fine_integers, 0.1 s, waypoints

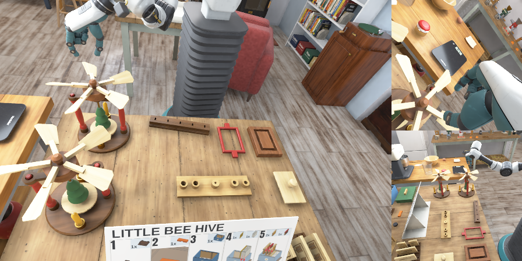R 517 -601 354, -9 -7 -99, 18 -98 5, 25, tips 15 19 125, 15 74 126, 6 43 74, -10 40 66, -22 39 60. Base. Camera 1149 -486 714, -61 28 -74, 24 96 17
51746,-60104,35375,30654,2691,-1415,2480,1515,1915,12452,1501,7446,12583,635,4343,7433,-997,3995,6586,-2165,3875,5952,0,0,0

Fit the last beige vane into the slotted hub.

done
